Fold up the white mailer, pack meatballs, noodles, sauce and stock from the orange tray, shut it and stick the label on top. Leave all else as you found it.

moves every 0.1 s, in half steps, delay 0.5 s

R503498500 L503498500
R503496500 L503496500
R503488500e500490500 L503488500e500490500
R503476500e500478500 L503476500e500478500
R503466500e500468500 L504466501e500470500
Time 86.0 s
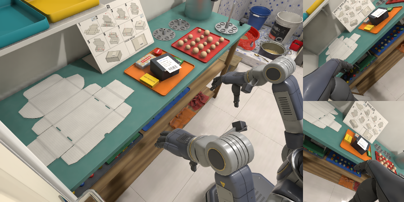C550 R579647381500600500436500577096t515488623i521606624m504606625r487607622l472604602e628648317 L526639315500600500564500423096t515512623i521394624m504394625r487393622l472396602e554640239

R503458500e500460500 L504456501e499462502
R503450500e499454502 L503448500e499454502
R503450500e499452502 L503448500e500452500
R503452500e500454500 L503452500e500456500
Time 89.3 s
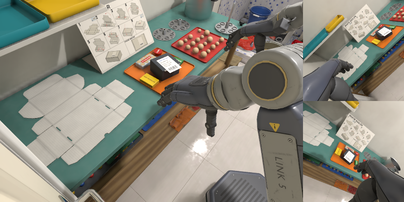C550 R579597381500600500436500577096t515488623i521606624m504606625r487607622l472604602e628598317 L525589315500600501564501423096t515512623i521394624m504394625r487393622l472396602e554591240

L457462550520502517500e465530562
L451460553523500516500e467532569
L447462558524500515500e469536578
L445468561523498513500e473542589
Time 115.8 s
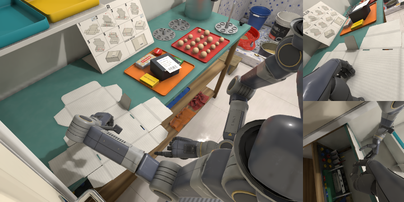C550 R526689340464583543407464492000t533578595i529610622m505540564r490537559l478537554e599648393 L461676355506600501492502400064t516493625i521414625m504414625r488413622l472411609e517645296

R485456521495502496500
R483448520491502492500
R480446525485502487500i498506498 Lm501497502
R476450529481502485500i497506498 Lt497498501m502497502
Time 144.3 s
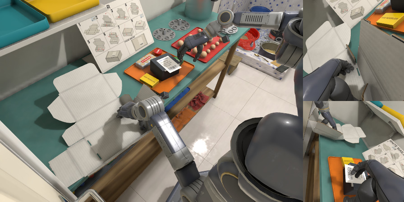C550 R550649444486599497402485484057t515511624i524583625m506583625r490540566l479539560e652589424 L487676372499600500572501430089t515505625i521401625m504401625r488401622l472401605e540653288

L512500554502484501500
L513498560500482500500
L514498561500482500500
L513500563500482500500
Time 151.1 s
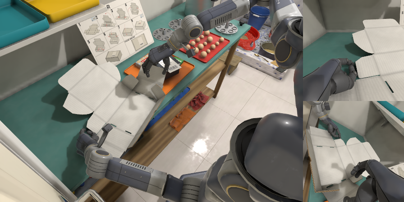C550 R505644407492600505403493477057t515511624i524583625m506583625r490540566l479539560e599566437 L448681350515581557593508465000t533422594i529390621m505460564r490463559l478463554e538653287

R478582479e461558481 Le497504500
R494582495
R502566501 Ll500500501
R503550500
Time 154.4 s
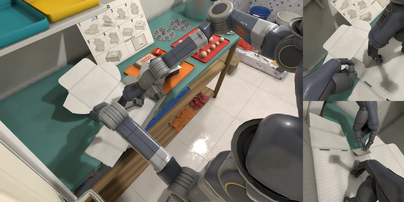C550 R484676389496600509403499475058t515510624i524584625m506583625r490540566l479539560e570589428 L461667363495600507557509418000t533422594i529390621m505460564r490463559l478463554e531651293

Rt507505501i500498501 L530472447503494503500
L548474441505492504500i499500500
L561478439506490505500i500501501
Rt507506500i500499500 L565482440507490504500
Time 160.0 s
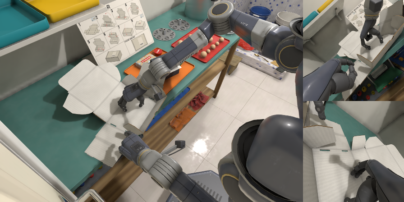C550 R484677389496600509403499475057t513510624i524581625m506582625r490541565l478539559e570589428 L488667328476594524566534433000t533422594i529390622m505460564r490463559l478463554e573643247

L498560480502490504500
L489562485500496500500
L486562489500496500500
L489548491500496500500
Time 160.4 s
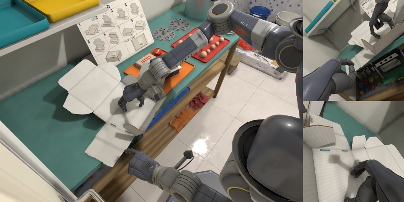C550 R484677389496600509403499475057t513510624i524581625m506582625r490541565l478539559e570589428 L493678317465591521578541453000t533422594i529390622m505460564r490463559l478463554e594632250

L495522496
hold
L500500500
hold
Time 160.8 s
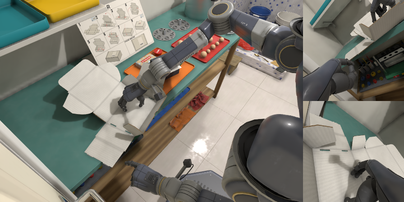C550 R484677389496600509403499475057t513510624i524581625m506582625r490541565l478539559e570589428 L492691314462590520580543458000t533422594i529390622m505460564r490463559l478463554e595633255

L491500505
L472500516
L461498522
L458496523
L468486517
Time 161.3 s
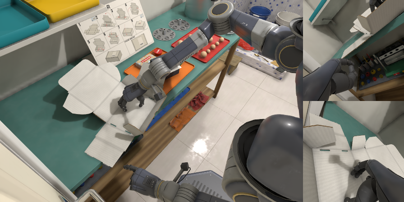C550 R484677389496600509403499475057t513510624i524581625m506582625r490541565l478539559e570589428 L491694313462590520580543459000t533422594i529390622m505460564r490463559l478463554e594634255

L481468510
L492454509i500499499
L500448513
L508446519502504501500i500498499
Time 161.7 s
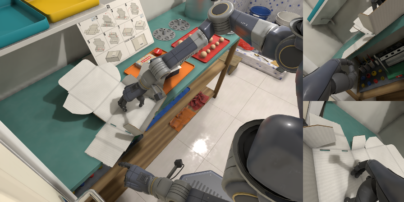C550 R484677389496600509403499475057t513510624i524581625m506582625r490541565l478539559e570589428 L484694317462590520580543458000t533422594i529390622m505460564r490463559l478463554e588639258

L511444530502506501500
L515448541500510503500
L516456547502516504500i501498499
L516468552502522504500
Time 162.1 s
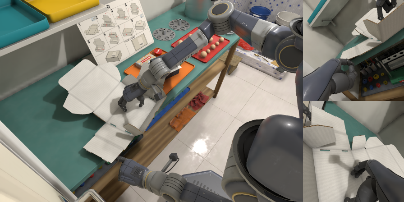C550 R484677389496600509403499475057t513510624i524581625m506582625r490541565l478539559e570589428 L481685319462590519580543458000t533422594i529392622m505460564r490463559l478463554e587640258

L514480553503526505500
L510490547505528504500
L508498538503532503500
L503500534502534501500
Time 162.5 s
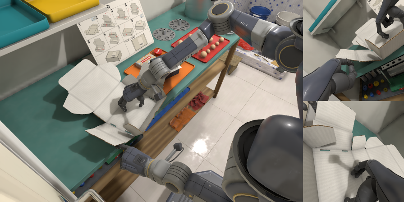C550 R484677389496600509403499475057t513510624i524581625m506582625r490541565l478539559e570589428 L484674328462589524576545453000t533422594i528390621m505460564r490463559l478463554e586641257

L500502534500534500500i502501500
L501502527500528500500
L503500515
L503500505
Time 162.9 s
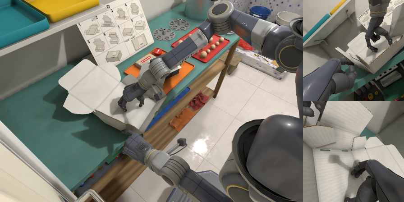C550 R484677389496600509403499475057t513510624i524581625m506582625r490541565l478539559e570589428 L487671338465587534562548439000t533422594i528389621m505460564r490463559l478463554e575643250

Li503500500
hold
L505496491497494500500
L510488472494480498500
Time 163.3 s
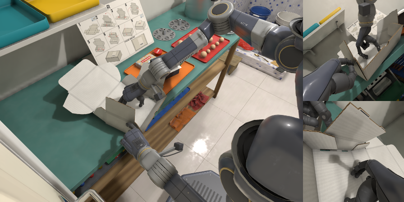C550 R484677389496600509403499475057t513510624i524581625m506582625r490541565l478539559e570589428 L487671343472587540550549429000t533422594i528391621m505460564r490463559l478463554e564645246

L515482453492472494500
L516476443495472493500
L513470443494480492500i501499500
L504460454491490492500e513488487
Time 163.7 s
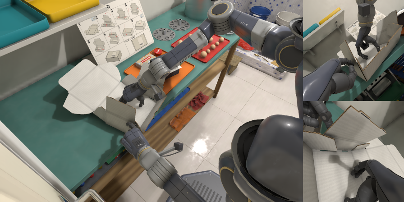C550 R484677389496600509403499475057t513510624i524581625m506582625r490541565l478539559e570589428 L487670343471587539551549429000t533422594i529391621m505460564r490463559l478463554e565645246

L491450470489504491500i500499500e473512498
L479438491488520490500i499499500
L474434512488528490500
L473440527488528490500i499498499
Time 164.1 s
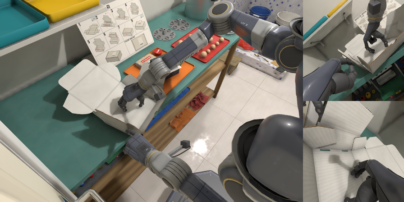C550 R484677389496600509403499475057t513510624i524581625m506582625r490541565l478539559e570589428 L490665330469591529567542439000t533422594i530391621m505460564r490463559l478463554e579640246

L470452540486528491500i499498499
L467468556488526493500
L463478568488526493500i499499500
L462480572487526494500
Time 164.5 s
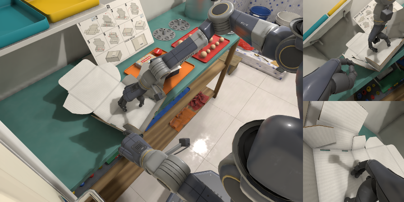C550 R484677389496600509403499475057t513510624i524581625m506582625r490541565l478539559e570589428 L487653327479595524562532428000t533422594i530391622m505460564r490463559l478463554e567648254

L460478573488524495500
L460478573488524495500i501500500
L462480572490524497500i501501500
L462480572490524497500
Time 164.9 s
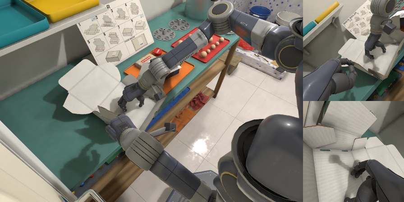C550 R484677389496600509403499475057t513510624i524581625m506582625r490541565l478539559e570589428 L480645338489598518547521414000t533422594i528390621m505460564r490463559l478463554e546654287

L469482557493520496500
L483490527
L498498506500502500500
L501500498
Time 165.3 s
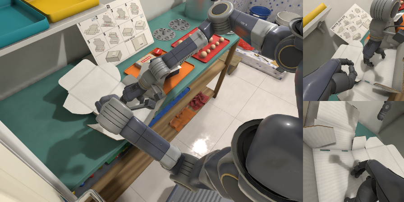C550 R484677389496600509403499475057t513510624i524581625m506582625r490541565l478539559e570589428 L471640354496599510530511405000t533422594i529390621m505460564r490463559l478463554e529646308

hold
Lt500501501
Lt499514515i498501501m500502510
Lt494541529i497502502m500492537r500499501l500500501
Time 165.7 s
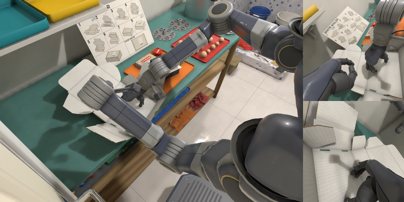C550 R484677389496600509403499475057t513510624i524581625m506582625r490541565l478539559e570589428 L467638362498600507522507403000t533422594i529390621m505460564r490463559l478463554e523640314

Lt489567529i496505503m500464556r500498505l500499503
Lt486565515i497504502m501441546l501500503
Lt488550500i498502501m501449522l500499504
Lt492528495m500471503r500500502l500499503
Lm500485499r500499502
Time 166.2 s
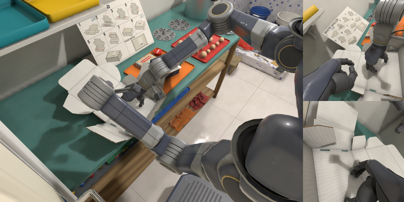C550 R484677389496600509403499475057t513510624i524581625m506582625r490541565l478539559e570589428 L467638362498600507522507403000t532430604i528390622m505462571r490463559l478463554e523640314

hold
Lm500495500r500499501l501500500
L499502502t500498501i500501501m500502501
L492508504500506503500t500491502i500504501m500507501r500500499l501500499
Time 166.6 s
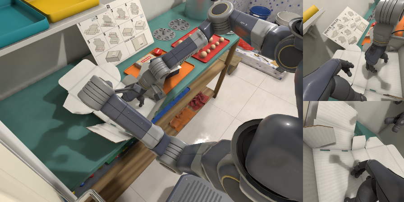C550 R484677389496600509403499475057t513510624i524581625m506582625r490541565l478539559e570589428 L467638362498600507522507403094t516507625i524394624m506402626r490461564l478462559e523640314

L488512505499510504500t500499500m500501500r500500501l501500500
L488512505499510504500t500493502i500506502m500504500r500500499l500500499
L488512505500510503500t500499500i500504500m500502499r500500501l500500501
L488512505500510503500t500496501i500503500m500502500l500499500
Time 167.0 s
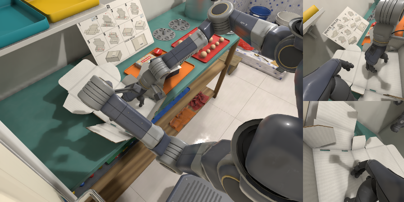C550 R484677389496600509403499475057t513510624i524581625m506582625r490541565l478539559e570589428 L467638362498600507522507403096t515512623i524394624m506394625r490460566l479461560e523640314

L488512505499510504500t500491502i500504501m500504501r500499498l500499498
L487510503499508504500t500498499i500502499m500504500r500499500l501500500
L487510503499508504500t500498500i500502500l500501500
L488512505499510504500t500506498i500498499r500500502l500501501
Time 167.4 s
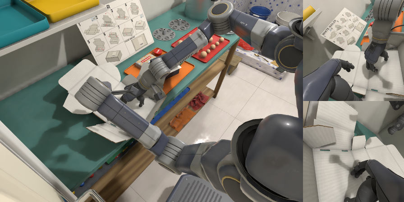C550 R484677389496600509403499475057t513510624i524581625m506582625r490541565l478539559e570589428 L464641363496600507515507401091t515506625i524400626m506399625r490460565l479461559e521640314

L488512505500510503500t500500499i500503500m500505500
L488512505500510503500
L488512505499510504500t500496500m501505500
L488512505499510504500t500496500i500503500m501504500
